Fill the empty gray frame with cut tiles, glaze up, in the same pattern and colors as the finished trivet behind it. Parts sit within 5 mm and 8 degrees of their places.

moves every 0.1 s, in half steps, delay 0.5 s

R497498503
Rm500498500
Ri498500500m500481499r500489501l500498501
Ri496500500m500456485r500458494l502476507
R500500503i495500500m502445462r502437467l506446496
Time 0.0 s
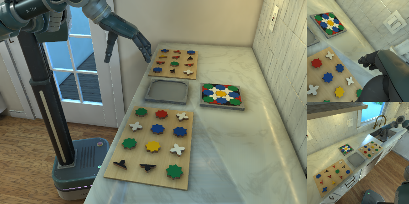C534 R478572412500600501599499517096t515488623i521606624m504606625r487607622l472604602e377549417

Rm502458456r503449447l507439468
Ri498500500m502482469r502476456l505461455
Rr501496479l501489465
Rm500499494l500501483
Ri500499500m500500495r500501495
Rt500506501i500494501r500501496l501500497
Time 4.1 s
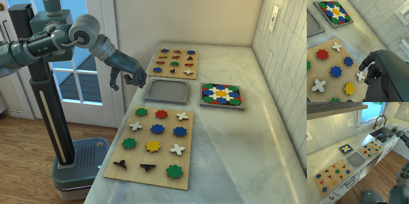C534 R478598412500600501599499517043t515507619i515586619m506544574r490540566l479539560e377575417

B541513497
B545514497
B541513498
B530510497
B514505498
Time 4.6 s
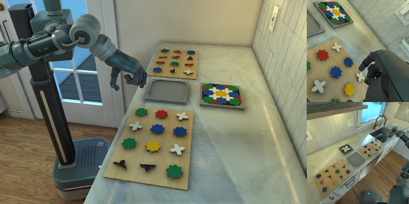C534 R479598412501600501599499517043t515507619i515586619m506544574r490540566l479539560e379575418

hold
hold
hold
hold
hold
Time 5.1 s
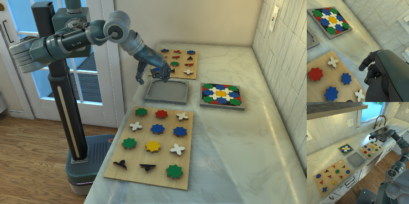C534 R500598423500600501599500516043t515507619i515586619m506544574r490540566l479539560e397575428

hold
hold
hold
hold
R497500497
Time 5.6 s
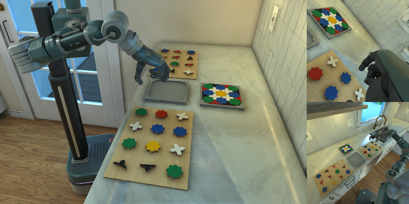C534 R498598422501600501599499516043t515507619i515586619m506544574r490540566l479539560e397575428

R492506479500502500500
R485518451500504497500e490514499
R472530423500508497500e486526498
R462544403500510497500e483532498
R451560390499510499500e482532499
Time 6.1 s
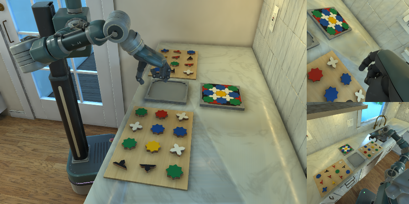C534 R498598422500600501599500516043t515507619i515586619m506544574r490540566l479539560e397575428

R441574389500510500500e480540501
R436582395500508500500e483544501
R436584410499508501500
R442580430500506503500
R452566451500504503500
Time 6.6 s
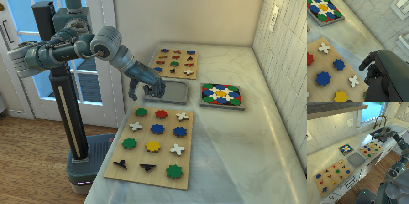C534 R492606404502600501600498510043t515507619i515586619m506544574r490540566l479539560e394579428

R467544470499504501500
R484522485499502501500
hold
hold
hold
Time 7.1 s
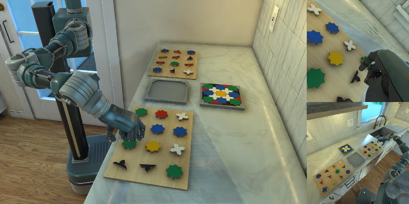C534 R476627379501600501600499503043t515507619i515586619m506544574r490540566l479539560e389587429

hold
hold
hold
R502498504
hold
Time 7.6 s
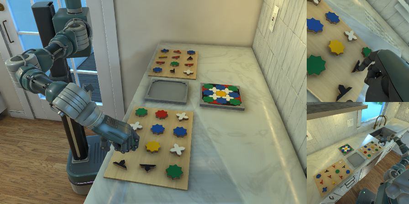C534 R472632376500600501600500502043t515507619i515586619m506544574r490540566l479539560e388589429

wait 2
R499504504500512500500t500505493i500495492
R499510504497524500500t501511488i501489488
R497518503497536500500t501512489i501489490
R497528503497542500500t502510494i502490496
R499536504500544500500t501509498i501494499
R499540504500542500500t501503499i501495499e485524502
R499536504500534500500i500496500e490530502
R500528503499526499500t500499500i500497500
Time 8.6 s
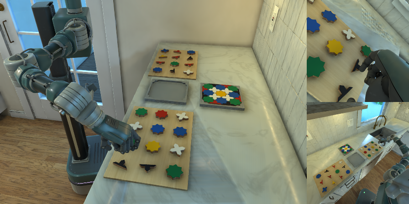C534 R473633376500600500600500494034t515513613i515580612m506544574r490540566l479539560e386588429

R499518501500514500500t500502500
R500512503t500504500
R500506503t500501499i500497499m500500499r500500499
Rt500505499i501494498m500500497r500500498l500500498
Rt501500500i500499500m500499500r499500500l501500500
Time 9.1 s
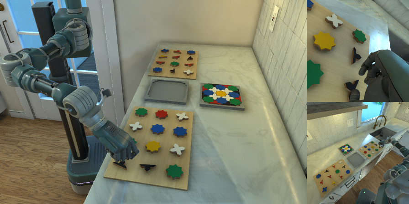C534 R472642377500600500591500459018t517523606i517569608m506544574r490540566l479539560e380589431

Rt500504499i500497499m500500499r500500499l500500499
R500500503t500500501i499503501m500500502r500500501l500500501
R501510501
R501520501499500501500
R503524503t500499500i500501500
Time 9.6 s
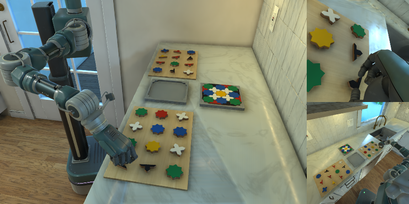C534 R472645377500600500588500453013t517526606i518565607m506544573r490540565l479539559e380589431

R503520503t500503500i500497500
R501514501t501505500i501495500
R500506503
R500502503t500503500i500495500
Ri500495500
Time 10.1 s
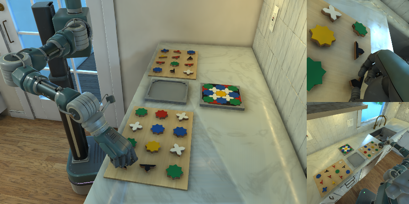C534 R472648376499600499588500453012t517528606i517566608m506543574r490540566l478539560e380589431

Rt500498500i500499500
Rt500499499i500498499m500500499r500500499l501500499
Rt501503497i501497497m500500497r500500497l501500497
Rt501505497i501495497
Ri501496498m500500497r500500497l501500497
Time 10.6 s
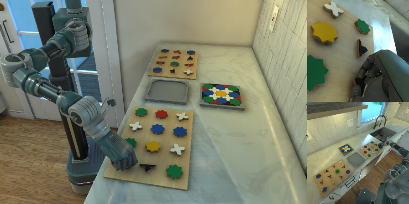C534 R472650376499600499588500453005t518532607i518561608m506543574r490540566l478539560e381589431

R500490503t500505499i501494498m500500497r500500497l501500498
R500480506m500500497l501500498
R508464521t500505498m500500497r500500497l500500498
R517452540500498500500i501493497m500500497l500500498
R525454558500496500500
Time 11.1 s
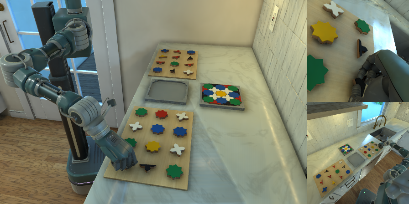C534 R472651376499600499588500453004t518533605i518560607m506543572r490540563l479539557e381589431

R532466569500494500500m500500497r500501498l500501498
R541478583500492500500
R547488594500490500500e515498495
R549494601500490500500m500501498r500501498l500501499e520500493
R549496601500492500500e524502492
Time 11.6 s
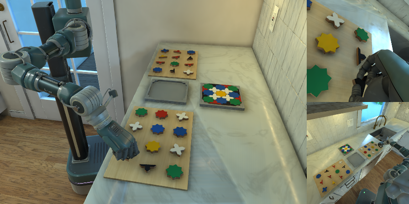C534 R474643381500600499589500454004t518533606i518560608m506544567r490540559l479539554e380587431

R546498601500492500500
R546500601501490501500m500501499r499502499l500501499
R547500600503490500500
R547500600501490499500
R547498600500490500500
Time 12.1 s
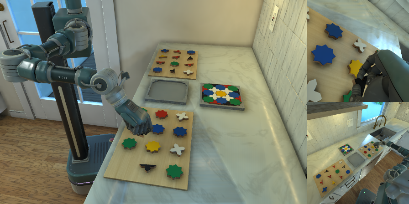C534 R486639404500600499592500461004t518533606i518559608m506544564r490541557l478541552e381585431

R547498600500492500500
R547500600500492500500e568514491
R547500600501490499500
R547502600501490499500
R544504597500492500500
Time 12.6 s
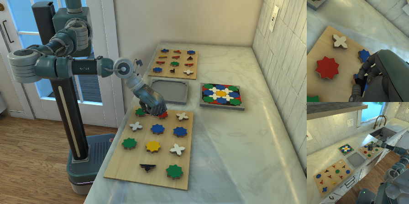C534 R499639430500600500595500469005t518533606i518559608m506545562r490543556l478542551e391584428

R539510587500492500500
R533514574500494500500
R524516554500496500500
R516516539500496500500
R505514521
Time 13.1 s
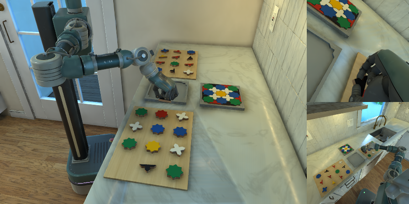C534 R512640456500600501597501477005t518533606i518559608m506545562r490543556l478542551e409587426

R500510508
hold
hold
R499500501
hold
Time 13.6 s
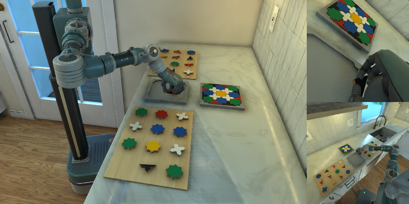C534 R519644472499600501598501482005t518533606i518559608m506545562r490543556l478542551e426589428

hold
hold
R496498502
R494498500
hold
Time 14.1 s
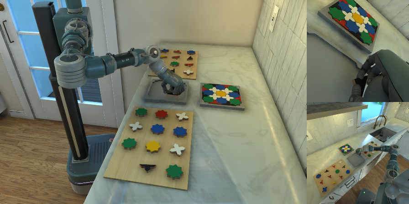C534 R519645472499600501598501482005t518533606i518559608m506545562r490543556l478542551e427589428

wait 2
R497508503500498500500
R497516500499494499500
R497516500
R497512500501498499500
R497512503
R497512500
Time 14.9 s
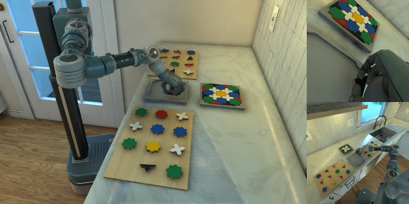C534 R519645472499600501598501482005t518533606i518559608m506545562r490543556l478542551e426589428

R497510503
R497506503t500504499i501494497
R497502503t500501499i500498499
R499500501t500499500i500501500
Rt500498500
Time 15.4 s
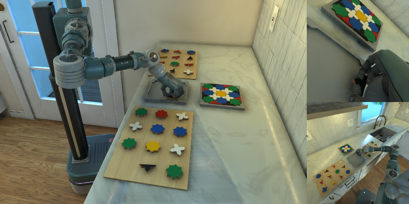C534 R519649472500600501599500485005t518533606i518559608m506545562r490543556l478542551e426589428

Rt500497501i500502500
Rt500497501i500503500
Rt500498500
Rt500500499i500502500m500499504r500499504l500499503
Rm500498507
